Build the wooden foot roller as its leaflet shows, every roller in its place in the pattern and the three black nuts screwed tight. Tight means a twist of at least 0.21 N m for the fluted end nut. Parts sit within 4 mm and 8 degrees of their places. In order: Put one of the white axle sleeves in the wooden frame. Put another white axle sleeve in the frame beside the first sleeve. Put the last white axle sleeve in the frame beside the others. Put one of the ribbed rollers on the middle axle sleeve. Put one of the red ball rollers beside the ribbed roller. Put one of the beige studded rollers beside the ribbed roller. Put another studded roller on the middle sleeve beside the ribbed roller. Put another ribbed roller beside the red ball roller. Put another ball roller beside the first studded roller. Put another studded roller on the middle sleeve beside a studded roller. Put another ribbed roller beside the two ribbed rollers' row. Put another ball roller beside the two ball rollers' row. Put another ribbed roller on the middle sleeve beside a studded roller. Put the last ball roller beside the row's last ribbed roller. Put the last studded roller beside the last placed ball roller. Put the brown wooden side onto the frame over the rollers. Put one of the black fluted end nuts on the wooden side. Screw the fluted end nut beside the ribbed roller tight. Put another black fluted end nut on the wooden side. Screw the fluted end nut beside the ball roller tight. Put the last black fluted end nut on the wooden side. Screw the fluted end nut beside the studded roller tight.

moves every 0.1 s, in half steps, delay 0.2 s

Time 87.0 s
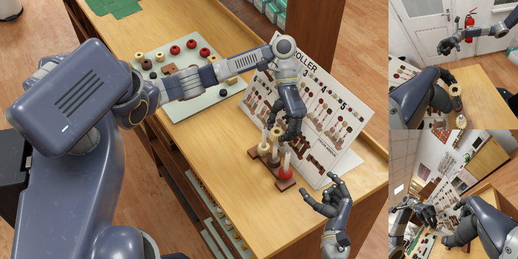C551 R556738388451500587587500549050t515503624i515591625m506544575r490540566l479539560e488745296 L535742432458586471442499582035t515477624i523427625m506427625r490457556l478458551e471723470

L498562499
L498568499
L496566498t500487497i499507499m500506499
L499554497t500495499i500502499m500502499e493510492
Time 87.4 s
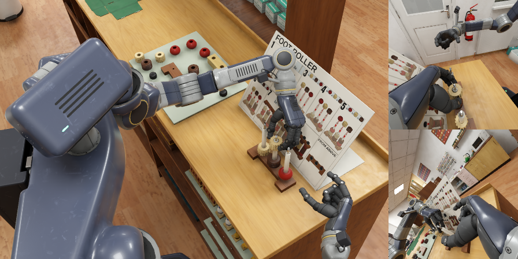C551 R556738388451500587587500549050t515503624i515591625m506544575r490540566l479539560e488745296 L535753432458586471442499582035t515477624i523427625m506427625r490457556l478458551e469728467

L498538499501500498500t500501500i500499500m500499500
L498518499t501502500i500498500m500498500
Lt500503500i500497500m500497500
Lt500502500
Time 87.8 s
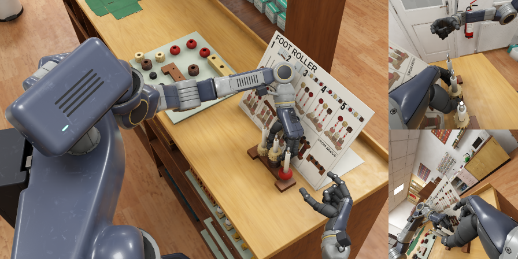C551 R556738388451500587587500549050t515503624i515591625m506544575r490540566l479539560e488745296 L535764432459587472443500582039t515479624i524425625m506425625r490457556l478458551e468730465

L498498499i500499500m500499500
Lt500502500i500501500m500501500r500502504l501502503
Lr500501503l500501503
L496494498r500502507l500501504
